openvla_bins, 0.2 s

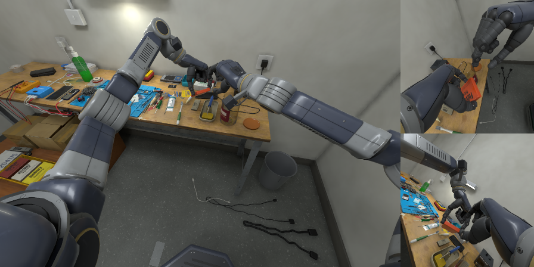R 45 -176 540, -38 5 92, -38 -92 -10, 21, tips 15 21 124, 15 72 125, 6 44 74, -10 40 66, -22 39 60. L 5 -175 617, 17 85 50, -90 33 -26, 36, tips 15 -11 125, 15 -78 125, 6 -45 62, -10 -43 56, -22 -42 51. Camera 547, 0 -69 -73

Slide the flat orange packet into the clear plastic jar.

128 128 128 128 128 128 56 128 128 128 128 128 128 128 128 128 128 128 128 128 128 128 136 124 113 114 118 115 54 128 128 128 128 128 128 128 128 128 128 128 128 128 128 128
